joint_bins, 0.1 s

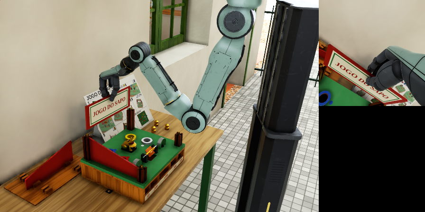R joints 16 9 131 -7 -99 7, 553 -139 324, 8 -4 -100, 90 -43 9, 1, tips 20 44 148, 31 65 149, 8 64 150, -14 51 67. Torso joints 779. Base. Camera 268 1071 857, 5 -91 -42, -100 -7 4

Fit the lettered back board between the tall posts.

129 127 129 129 129 128 0 128 128 128 128 128 128 128 128 128 128 128 128 128 128 128 128
